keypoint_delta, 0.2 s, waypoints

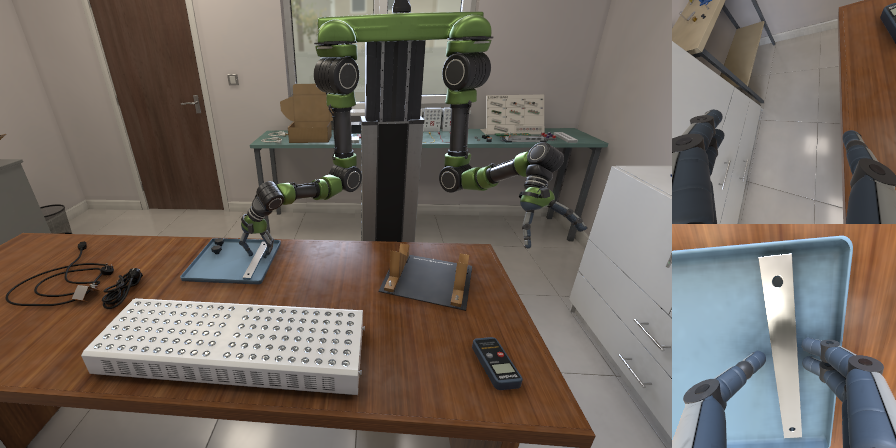R -306 683 1143, 0 100 0, 100 0 -9, 39, tips 0 -29 146, 12 28 146, -12 28 147. L 615 521 926, 27 72 -64, -92 38 4, 126, tips 0 75 145, 12 -74 147, -12 -74 147. Base. Camera 704, -1 45 89, 100 3 0

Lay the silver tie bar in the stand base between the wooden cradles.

R500500500508500500492501501t500504500i500496500m500495500 L500500500 B500500500
